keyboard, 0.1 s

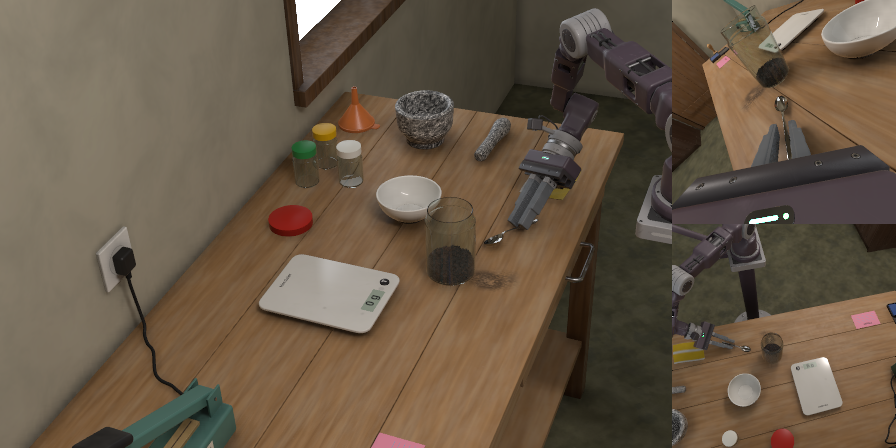R 274 1183 1651, -55 57 -60, -57 26 78, 18. Camera 1203, -4 58 82, 100 7 0

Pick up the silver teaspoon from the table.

> w1 q1 l1
